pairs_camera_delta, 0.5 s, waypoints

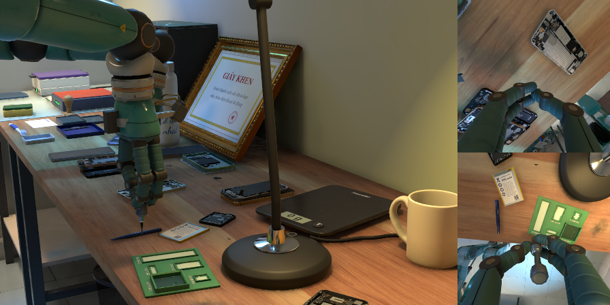R -131 64 933, 3 97 25, 58 18 -79, 4, tips 0 -11 144, 12 10 146, -12 11 145. L -194 3 1367, -18 98 1, -34 -5 -94, 0, tips 0 5 144, 12 -3 146, -12 -4 145. Base. Camera 391, -2 -97 -25

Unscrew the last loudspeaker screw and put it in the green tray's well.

R: position x=-42 y=-45 z=+184 rotation rx=-0.2 ry=+3.2 rz=+0.9 grip=-4 thumb thumb_x=+0 thumb_y=+20 thumb_z=-11 index index_x=+0 index_y=-17 index_z=-8 middle middle_x=+0 middle_y=-18 middle_z=-9 | L: position x=+0 y=+0 z=+0 thumb thumb_x=+0 thumb_y=-1 thumb_z=+0 index index_x=+0 index_y=+0 index_z=+0 middle middle_x=+0 middle_y=+0 middle_z=+0 | base forward=+0 left=+0 turn_left=+0.0
